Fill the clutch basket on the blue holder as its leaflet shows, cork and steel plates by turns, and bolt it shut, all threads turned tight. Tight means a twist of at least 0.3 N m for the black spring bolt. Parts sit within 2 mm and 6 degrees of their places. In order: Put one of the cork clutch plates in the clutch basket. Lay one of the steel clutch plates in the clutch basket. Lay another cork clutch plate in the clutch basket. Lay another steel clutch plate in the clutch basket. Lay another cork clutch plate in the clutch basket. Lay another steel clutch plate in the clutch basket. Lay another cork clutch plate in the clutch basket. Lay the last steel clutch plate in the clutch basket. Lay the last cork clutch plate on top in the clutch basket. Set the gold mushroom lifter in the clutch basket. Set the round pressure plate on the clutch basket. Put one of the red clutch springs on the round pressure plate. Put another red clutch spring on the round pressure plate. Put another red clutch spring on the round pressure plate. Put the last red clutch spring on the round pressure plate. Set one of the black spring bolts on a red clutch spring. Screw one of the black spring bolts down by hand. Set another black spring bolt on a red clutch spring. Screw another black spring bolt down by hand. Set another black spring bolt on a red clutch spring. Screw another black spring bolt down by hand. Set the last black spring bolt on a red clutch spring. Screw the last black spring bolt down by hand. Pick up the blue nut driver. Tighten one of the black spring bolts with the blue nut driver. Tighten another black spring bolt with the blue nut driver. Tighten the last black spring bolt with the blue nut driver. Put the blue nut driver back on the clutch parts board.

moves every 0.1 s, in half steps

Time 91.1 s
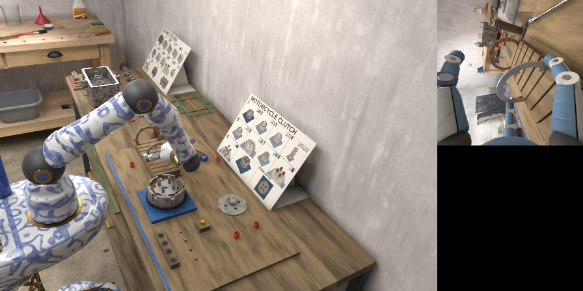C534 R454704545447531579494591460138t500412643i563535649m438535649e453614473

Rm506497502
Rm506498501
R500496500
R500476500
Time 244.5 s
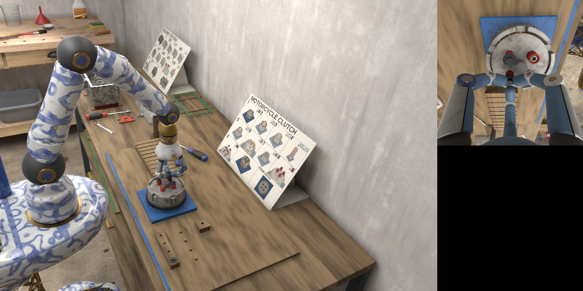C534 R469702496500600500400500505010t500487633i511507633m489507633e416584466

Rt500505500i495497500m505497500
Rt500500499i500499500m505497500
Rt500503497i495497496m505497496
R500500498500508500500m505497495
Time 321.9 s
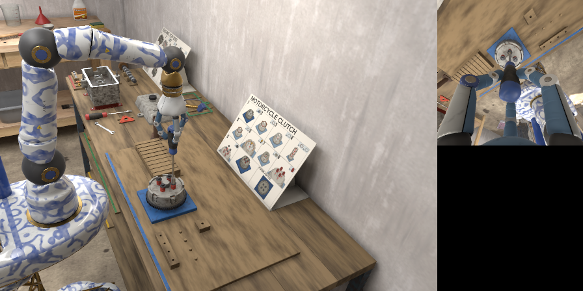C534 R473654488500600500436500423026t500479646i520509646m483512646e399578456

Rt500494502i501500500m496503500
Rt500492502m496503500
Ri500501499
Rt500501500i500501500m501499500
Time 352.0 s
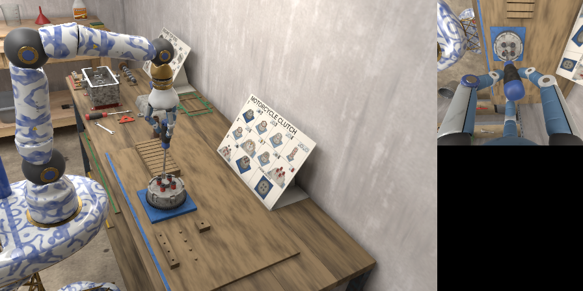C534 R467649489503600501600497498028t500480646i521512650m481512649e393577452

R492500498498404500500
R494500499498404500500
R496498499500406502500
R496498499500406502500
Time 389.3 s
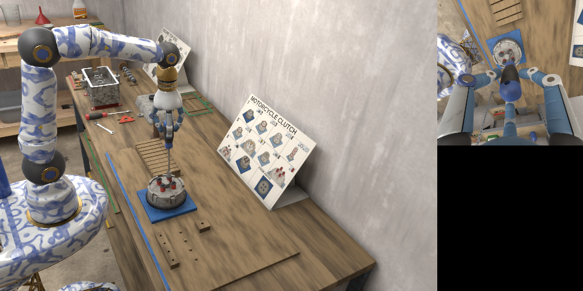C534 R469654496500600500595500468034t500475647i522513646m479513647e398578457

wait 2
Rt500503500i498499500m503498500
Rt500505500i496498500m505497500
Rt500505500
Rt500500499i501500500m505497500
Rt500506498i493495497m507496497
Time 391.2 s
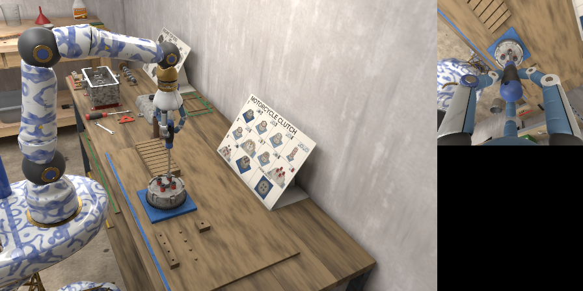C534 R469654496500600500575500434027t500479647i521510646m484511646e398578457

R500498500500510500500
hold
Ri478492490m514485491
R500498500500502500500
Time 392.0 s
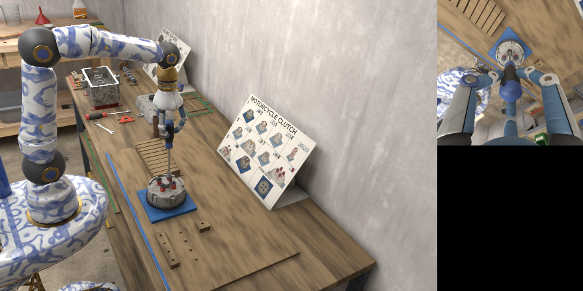C534 R469654496500600500565500424026t500479646i521508646m485512646e398578457

Rt501515493i478498490m513482490
hold
R500498498500504500500t501515493i477498490m512481489
R500498498500518500500
R500498500500528500500t501515493i477499490m512480489
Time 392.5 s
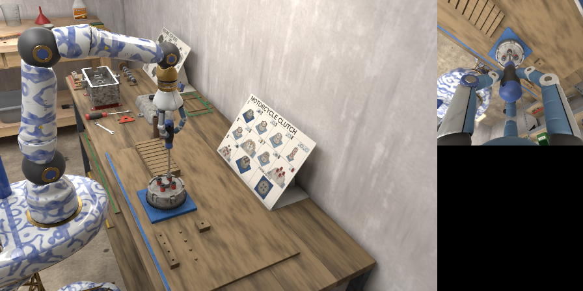C534 R469654496500600500561500421026t500479646i520507646m484513646e398578457

R498498500500522500500
Rt501514493i477502490m512478489
R500498500500504500500t501514493i477503490m511477489
R500498500t501514494i476504491m511476489
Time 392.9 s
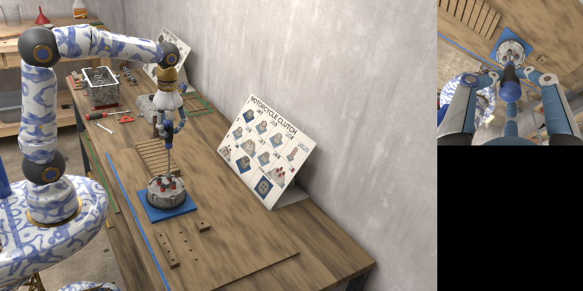C534 R469654496500600500554500416025t500480646i520506646m484514646e398578457

R500498500500506500500
R499498498500514500500
R498498500500520500500
R500498500t501515493
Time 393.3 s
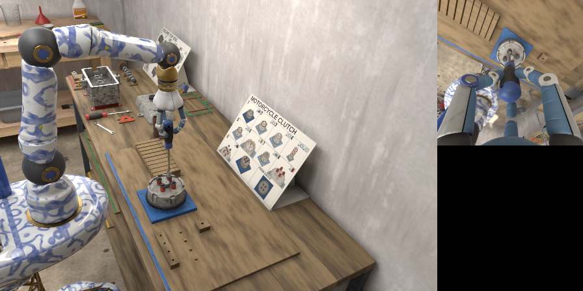C534 R469654496500600500548500413025t500479646i520506646m485514646e398578457

R500498500500508500500
hold
hold
Rt500495500i498503498m499495498
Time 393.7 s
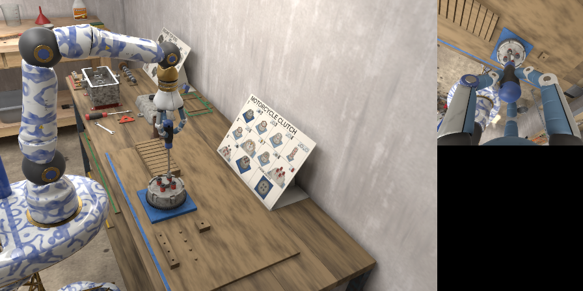C534 R469654496500600499547500412025t500480646i519506646m485514646e398578457

Rt500493500i504502499m496502499
Rt500494499
Rt500495499i505502499m496503499
Rt500500499i506503501m496504501
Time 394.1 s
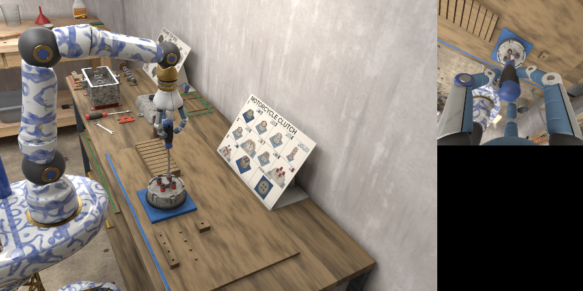C534 R469654496500600499546500411035t500473645i523508644m481516645e398578457

Rt500502501i503502501m498502501
Rt500504501i501502501m498499501
Ri498502501m499497501
Ri497502501m499496500
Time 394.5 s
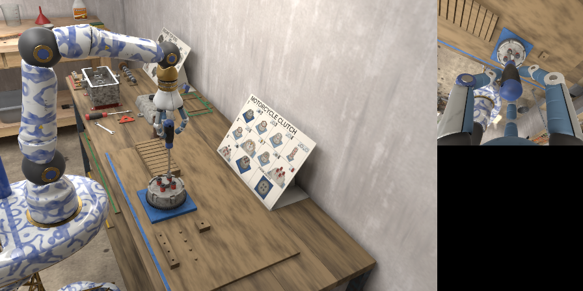C534 R469654496500600499545500411038t500475646i526510645m479517646e398578457

Ri498502501m499497500
hold
hold
Rt500503500i495498501m504497501
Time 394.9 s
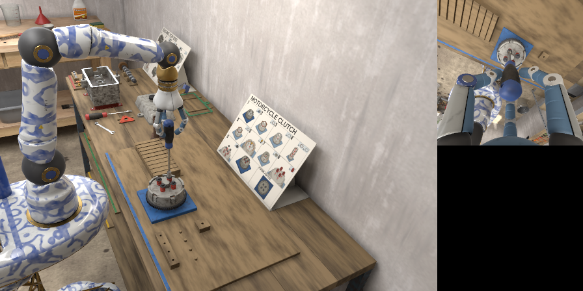C534 R469654496500600499545500411036t500476646i524513646m477514646e398578457

hold
hold
Rt500502500i496498501m505497500
Rt500503500i496498500
Rt500505500i495498500m504497500
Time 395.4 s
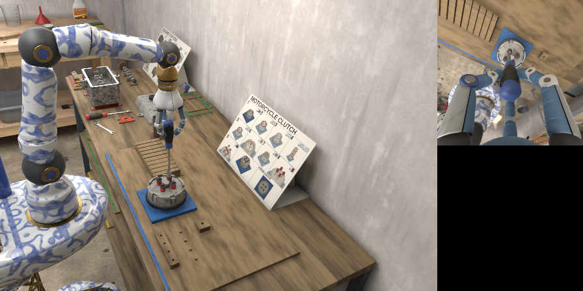C534 R469654496500600499545500411029t500478647i521511649m481511648e398578457

Rt500506500i494498500m505497500
Rt500507499
Rt500506498
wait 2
R500496500
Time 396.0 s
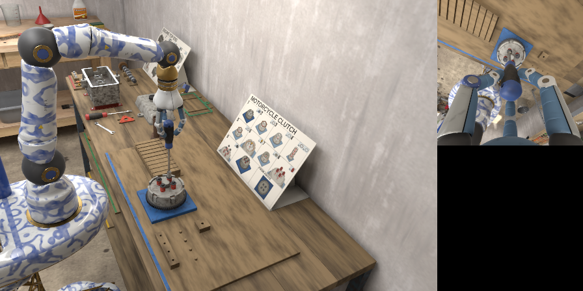C534 R469654496500600499545500411028t500480648i520513650m481512650e398578457

R500488500
R500478500
R499474498500494498500
R499482498500466498500
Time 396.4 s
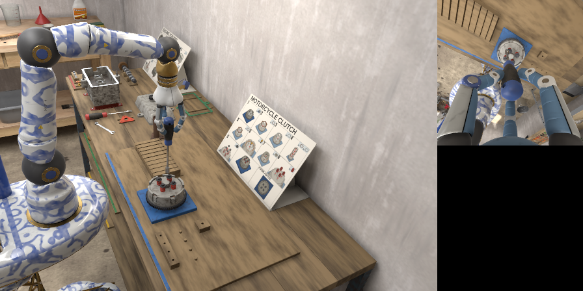C534 R469650496500600500547499412029t500480648i520513650m480512650e398578457

R497492495500434498500
R498496493499416496500
R496498491499412496500
R496500491499412496500
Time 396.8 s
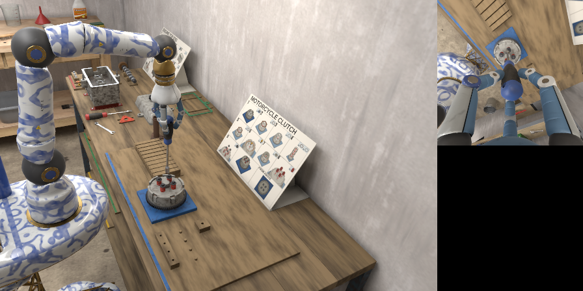C534 R468649494503600501586498449029t500480648i520513650m480512650e395577455

R496500493499412496500
R494498490499412496500
R494498490499412496500
R494500490499412496500
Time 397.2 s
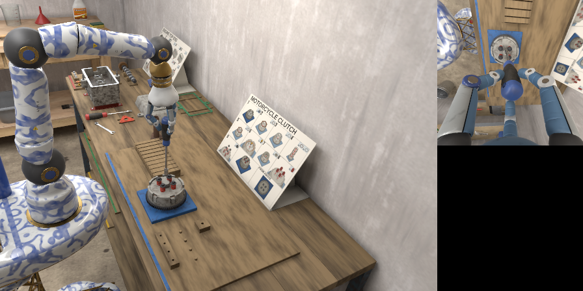C534 R467649493506600504599494511029t500480648i520513650m480512650e392577452

R493500488499412496500
R493500488499412496500
R495500488499412496500
R497500487499412496500
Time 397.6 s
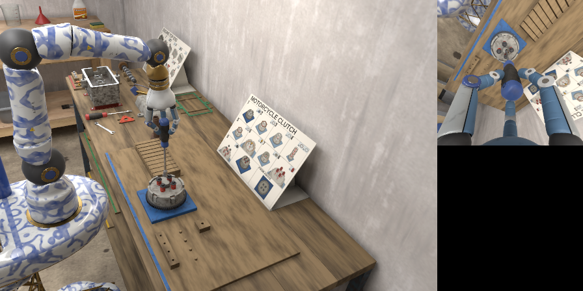C534 R466649491506600507578491562029t500480648i520513650m480512650e390577450

R498498485499412498500
R500498485498412500500
R503500488500412500500
R505500489500410500500
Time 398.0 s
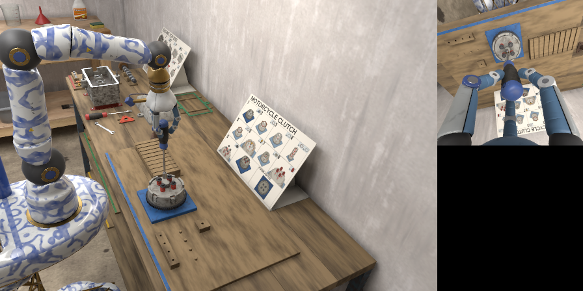C534 R466649488501599510517490598029t500480648i520513650m480512650e390577449

R505500489498410500500
R503500488498412500500
R502500490498412501500
R502500492500412502500
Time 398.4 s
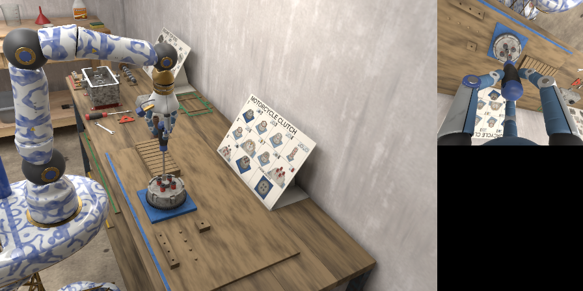C534 R466649485495600509454490588029t500480648i520513650m480512650e394577451

R502500492500412500500
R502498492500412500500
R502498492498412500500
R501500494498416500500
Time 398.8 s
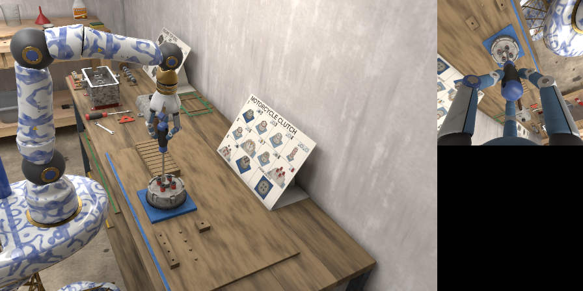C534 R466649484491599504410490543029t500480648i520513650m480512650e396577453

R499500496500426500500
R499500496500454500500
hold
R500498500
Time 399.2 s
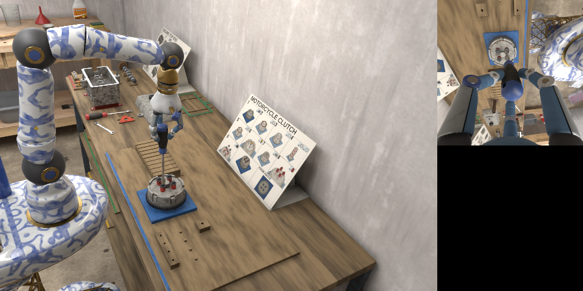C534 R466650483490600500401490509029t500480648i520513650m480512650e397578454

R500498502500500500500
R500500500
R500506498501500502500
R502514499503500505500
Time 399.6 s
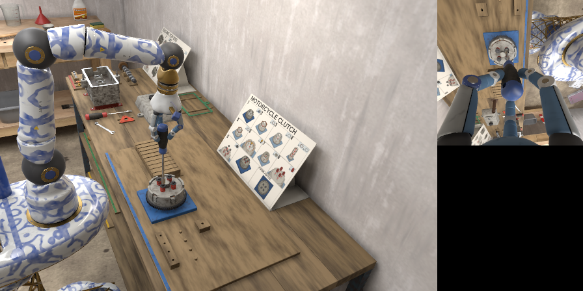C534 R466650483489599501401489509029t500480648i520513650m480512650e397578454

R502516499
R500514500
R496510501500500494500
R493508502500500485500
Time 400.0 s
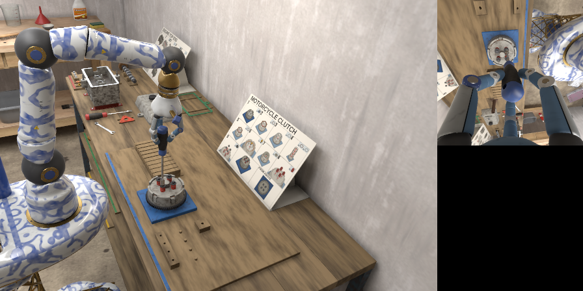C534 R466652483488599502401488509028t500481647i520513650m481512650e397578454

R489506501498500483500
R489506501496508484500
R494506500496546491500
R498506501499580496500
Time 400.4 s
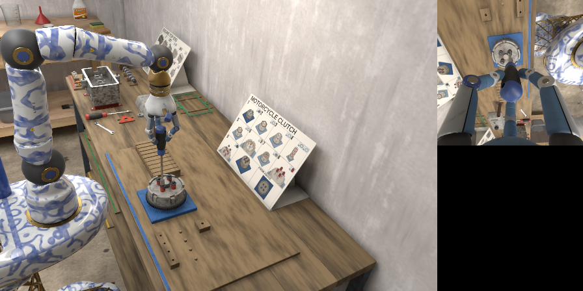C534 R465652483500600500402500522028t500481647i520513650m481512650e391577450

R500506500500564500500
R500506500500528500500
hold
hold
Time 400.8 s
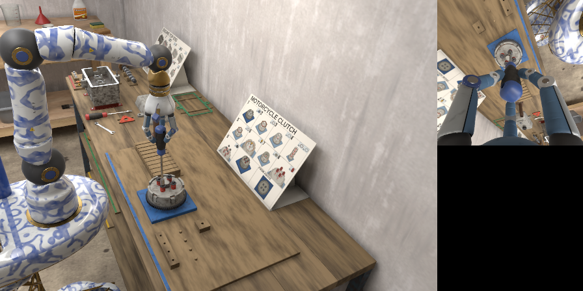C534 R465652483500600500412500548028t500481647i520513650m481512650e391577450

R502506500500546500500
R502506500500594500500
R500506498500614500500
R500506498500616500500
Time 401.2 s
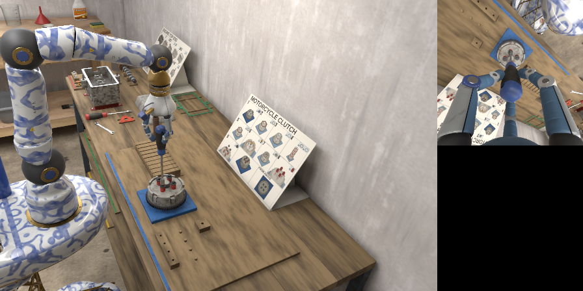C534 R465652483500600500449500586028t500480647i520513650m481512650e391577450

R500506500500616498500
R500506500500616498500
R500506500502616500500
R500506500502610500500
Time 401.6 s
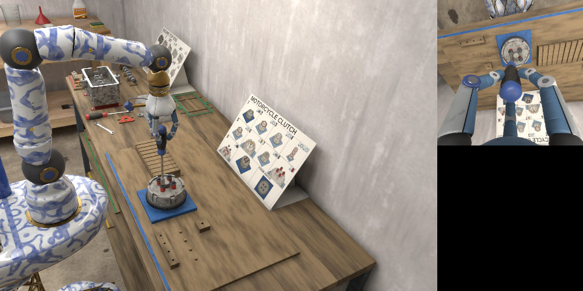C534 R465652483500600500519500598028t500480647i520513650m481512650e391577450

R500506500500570500500
R500506500500528500500
hold
hold
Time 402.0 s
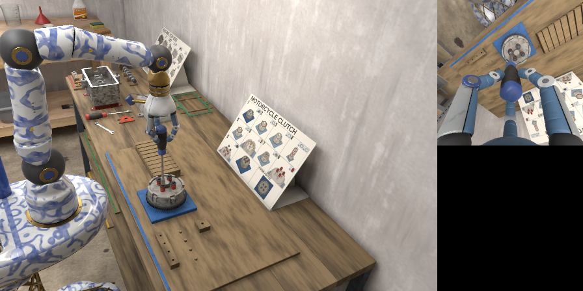C534 R465652483500600501557499582028t500481647i520513650m481512650e391577450

R500506498500546500500
R500506498500592500500
R500506498500612500500
R500506500500614500500
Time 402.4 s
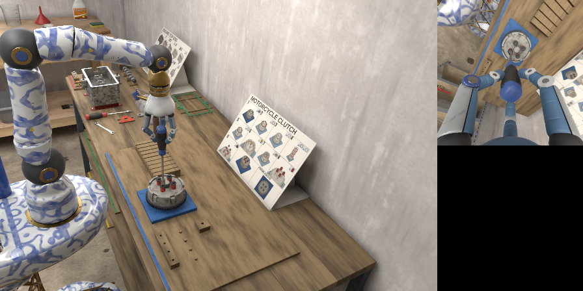C534 R465652483500600500585499552028t500481647i520513650m481512650e391577450

R500506500500614500500
R500506500500614500500
R500506500502614500500
R500506500502614500500
